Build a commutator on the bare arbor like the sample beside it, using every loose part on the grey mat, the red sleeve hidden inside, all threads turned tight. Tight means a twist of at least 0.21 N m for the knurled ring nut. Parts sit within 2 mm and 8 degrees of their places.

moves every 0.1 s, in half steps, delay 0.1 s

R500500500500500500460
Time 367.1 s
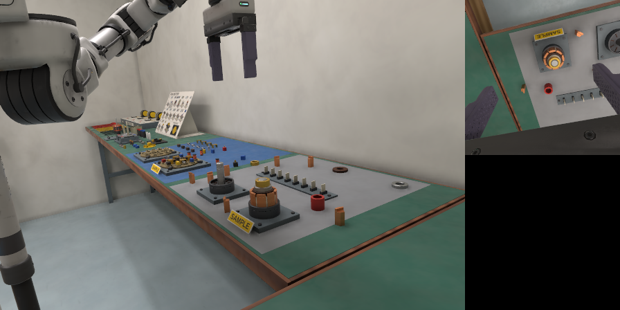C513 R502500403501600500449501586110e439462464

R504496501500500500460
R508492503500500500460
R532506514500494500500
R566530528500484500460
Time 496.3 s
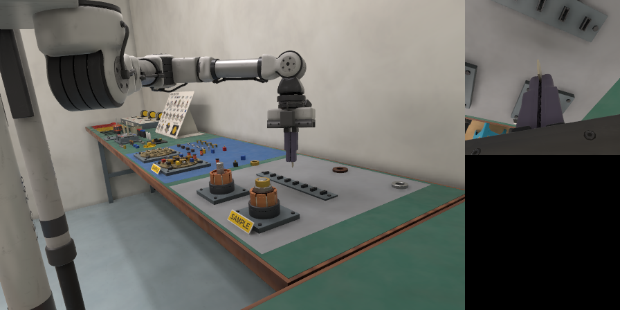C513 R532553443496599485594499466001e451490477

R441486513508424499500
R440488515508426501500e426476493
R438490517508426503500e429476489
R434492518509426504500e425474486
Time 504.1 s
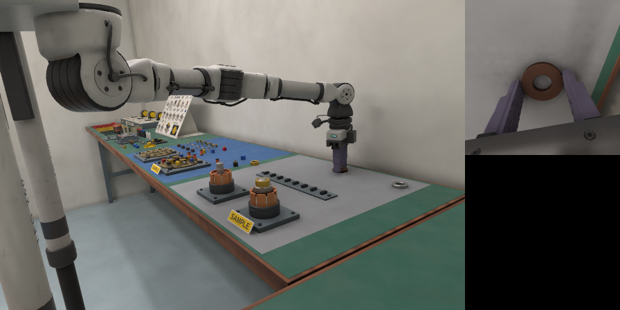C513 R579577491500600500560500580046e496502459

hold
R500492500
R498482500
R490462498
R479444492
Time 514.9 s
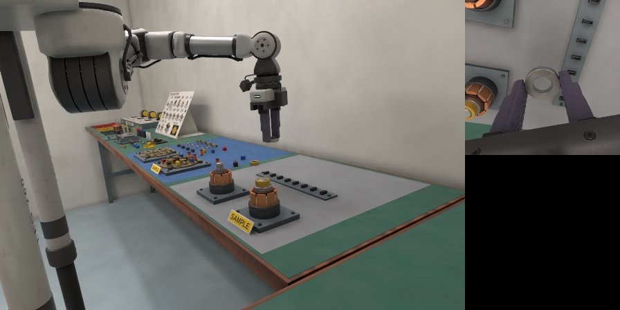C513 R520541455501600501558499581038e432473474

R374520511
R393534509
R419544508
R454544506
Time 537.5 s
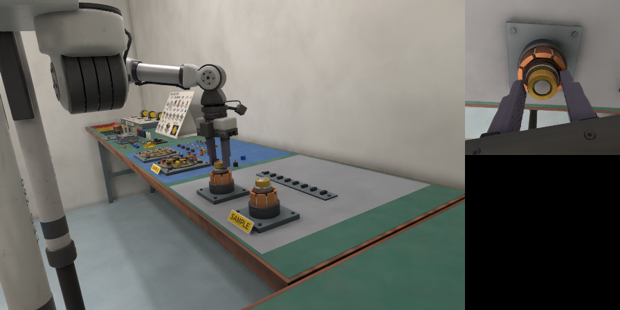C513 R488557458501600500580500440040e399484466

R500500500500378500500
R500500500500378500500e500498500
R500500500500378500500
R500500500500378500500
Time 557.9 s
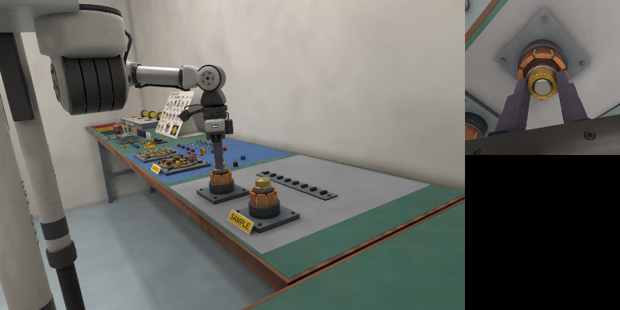C513 R488557458501600500499500600031e398487466

hold
hold
R500500500500478500500
R500500500500442500500
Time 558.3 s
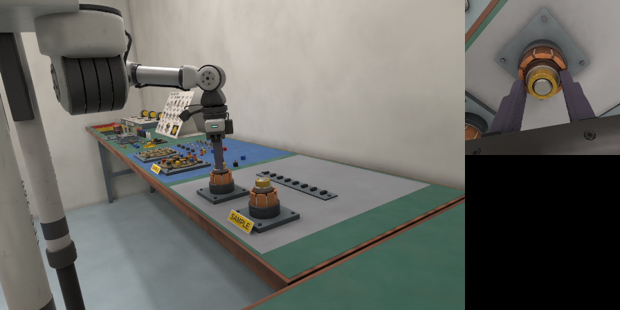C513 R488557458501600500498500600040e398486466

R500500500500416500500e502500500
R500500500500406500500
R500500500500406500500
R500500500500406500500e500502500
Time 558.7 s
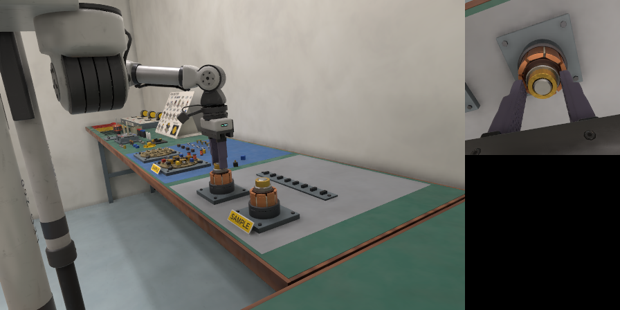C513 R488557458501600500448500586040e398486466

R500500500500426500500
R500500500500462500500
hold
hold
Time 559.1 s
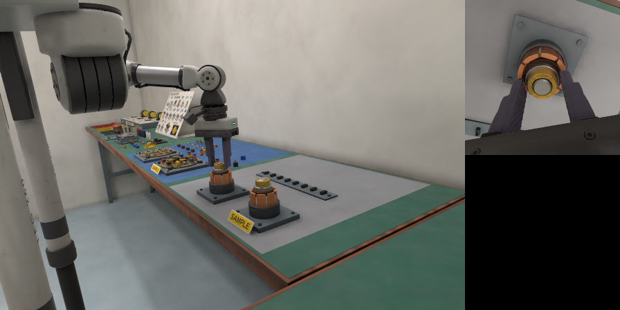C513 R488557459501600500413500550040e398486466

R500500500500500500460
hold
hold
hold
hold
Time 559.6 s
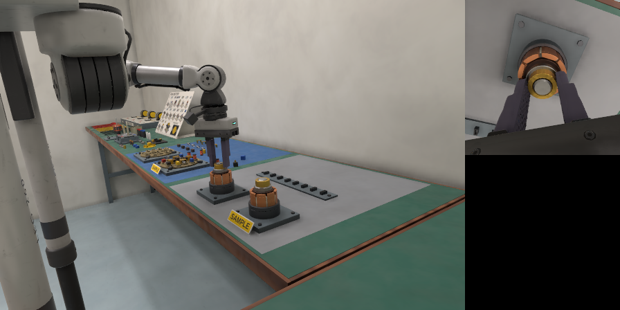C513 R488557458501600500413501549031e398486466

hold
R500500500500510500500
R500500500500550500500
R500500500500586500500
R500500500500566500500
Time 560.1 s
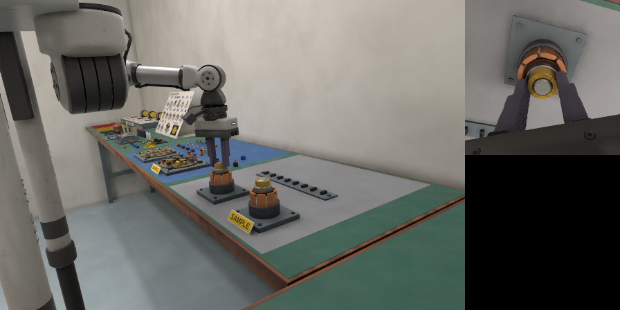C513 R488557458501600500421501561032e398486466

R500500500500526500500
hold
hold
R500500500500502500520
hold
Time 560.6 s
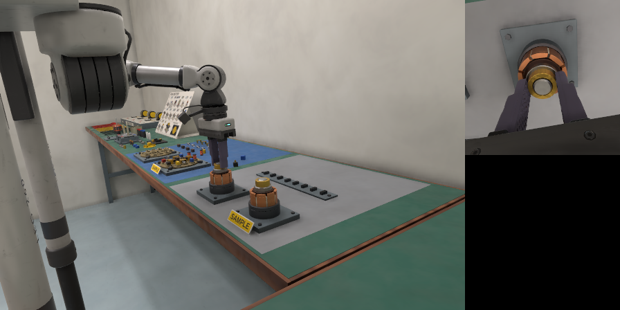C513 R488557458501600500441500581030e399486466

hold
hold
R500500500500502500500
hold
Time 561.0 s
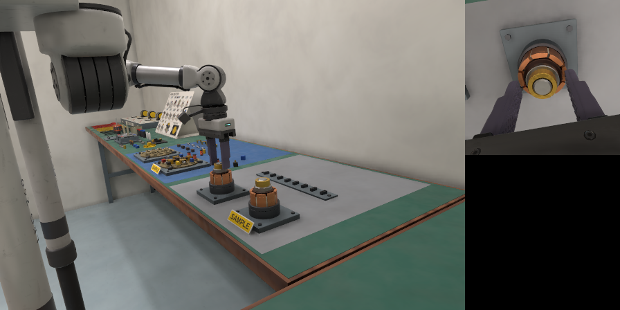C513 R488557458501600500442500581050e399486466

R500498500
R500488500
R500476500
R496458499
R492440497
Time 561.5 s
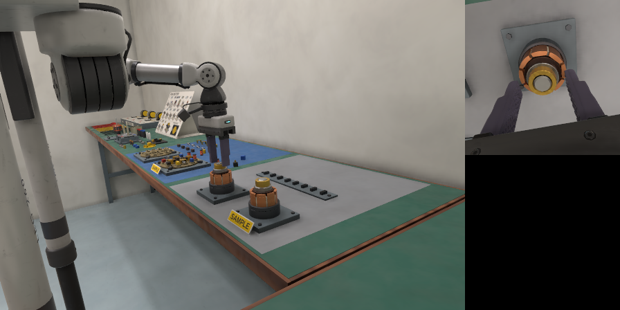C513 R488554459501600500442500582050e398485466

R485424493
R479414490
R476418487
R474430487
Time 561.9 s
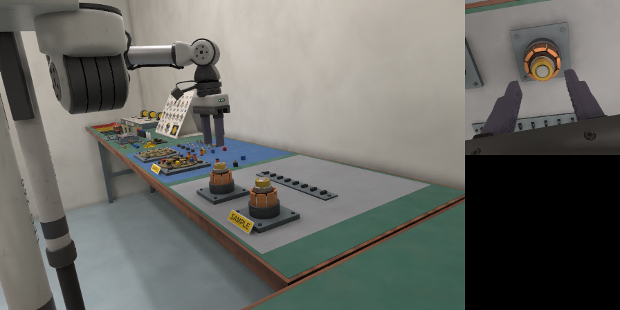C513 R485539457501600500442500582050e395477462

R479450490
R487470494
R492486497
hold
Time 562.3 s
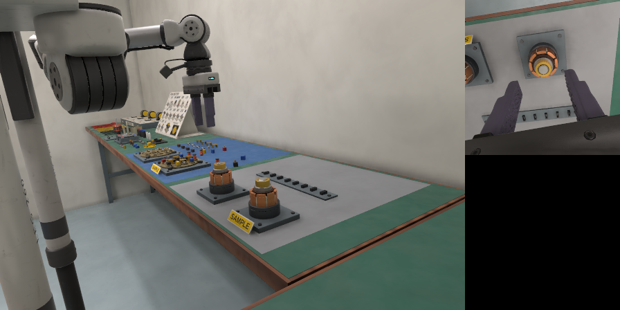C513 R481527455501600500442500582050e390473458

hold
hold
hold
hold
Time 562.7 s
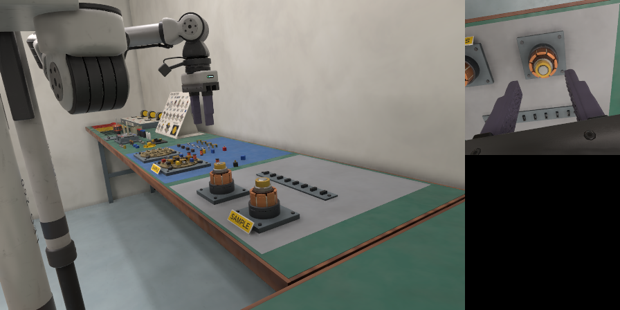C513 R480527455501600500442500582050e390473458

hold
hold
hold
hold
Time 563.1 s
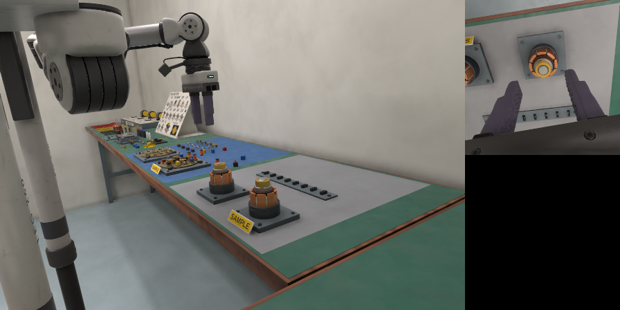C513 R480527455501600500442500582050e390473458

done
